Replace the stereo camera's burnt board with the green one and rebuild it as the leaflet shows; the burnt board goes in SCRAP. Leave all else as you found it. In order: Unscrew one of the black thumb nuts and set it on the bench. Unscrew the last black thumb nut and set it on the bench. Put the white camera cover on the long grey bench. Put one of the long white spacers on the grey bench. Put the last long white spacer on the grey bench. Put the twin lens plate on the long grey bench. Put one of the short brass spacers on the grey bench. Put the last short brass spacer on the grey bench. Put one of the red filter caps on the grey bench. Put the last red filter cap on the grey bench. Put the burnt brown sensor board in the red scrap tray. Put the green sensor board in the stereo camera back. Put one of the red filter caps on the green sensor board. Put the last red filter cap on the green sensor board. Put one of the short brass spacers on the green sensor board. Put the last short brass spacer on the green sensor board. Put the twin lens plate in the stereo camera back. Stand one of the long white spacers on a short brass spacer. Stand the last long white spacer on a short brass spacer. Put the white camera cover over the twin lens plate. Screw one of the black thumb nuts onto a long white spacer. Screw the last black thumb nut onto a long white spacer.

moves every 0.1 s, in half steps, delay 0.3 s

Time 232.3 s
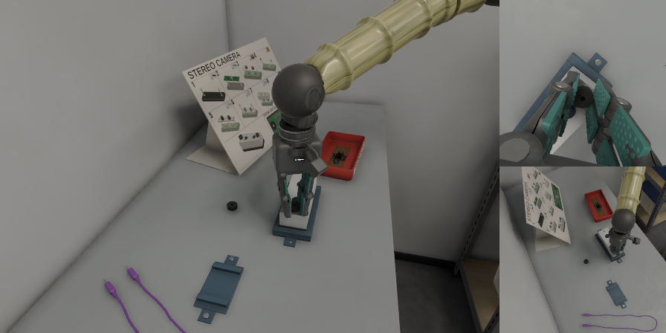C533 R518605380500600500401500511020e622510430

R499502498500602500500e495464473
R499502498500604500500
R501502497500604500500e495464468
R501502497500604500500
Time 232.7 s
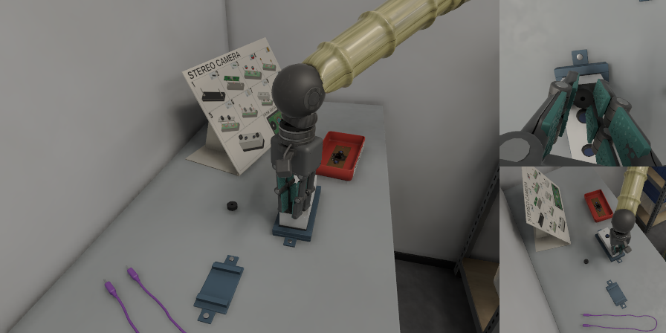C533 R518605380500600500438500578020e621503425

R501502497500604500500e492462460
R501502497500602500500
R501502497500602500500e491462454
R501502497500604500500
